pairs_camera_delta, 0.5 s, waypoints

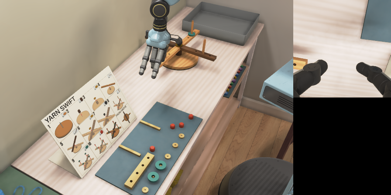R 57 -166 1444, 0 76 65, -44 59 -68, 54, tips 0 -40 175, 30 122 160, 0 37 178, -30 122 159. Base. Camera 1006, -1 -76 -65

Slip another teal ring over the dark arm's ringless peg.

position x=+0 y=+145 z=-117 rotation rx=-0.2 ry=-11.7 rz=-10.1 grip=+1 thumb thumb_x=+0 thumb_y=+1 thumb_z=+0 index index_x=+0 index_y=+4 index_z=-3 middle middle_x=+0 middle_y=+0 middle_z=+0 ring ring_x=+0 ring_y=+3 ring_z=-3 | base forward=+0 left=+0 turn_left=+0.0
